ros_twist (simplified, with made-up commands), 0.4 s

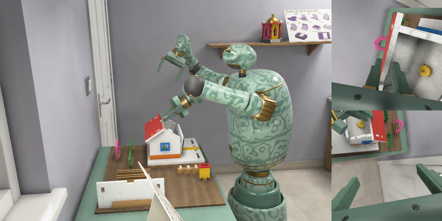R 467 -242 1201, 47 29 -83, 86 8 51, 110. L 511 -35 1008, 84 -1 -54, -54 0 -84, 20. Base. Camera 592 1470 1479, -6 -96 -28, -100 7 -3

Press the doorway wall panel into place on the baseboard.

right_twist: {linear: {x: 0.000, y: 0.000, z: 0.000}, angular: {x: 0.00, y: 0.00, z: 0.00}}
right_gripper: {position: 0.110}
left_twist: {linear: {x: -0.049, y: 0.000, z: 0.029}, angular: {x: 0.00, y: 0.00, z: 0.00}}
left_gripper: {position: 0.020}
cmd_vel: {linear: {x: 0.000, y: 0.000}, angular: {z: 0.000}}
